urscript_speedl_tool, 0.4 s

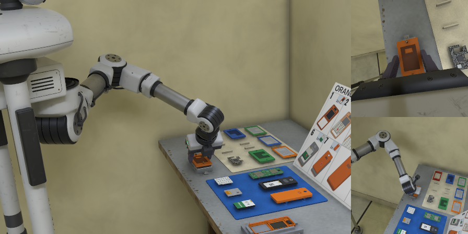R 36 668 1557, -16 79 59, 97 0 26, 55. Base. Camera 703, -2 32 95, 100 7 0

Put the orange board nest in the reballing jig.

speedl(in_tool([-0.001, 0.000, 0.001, 0.00, 0.01, 0.00]), a=5)
rq_move(92)
set_base([0.000, 0.000, 0.000])
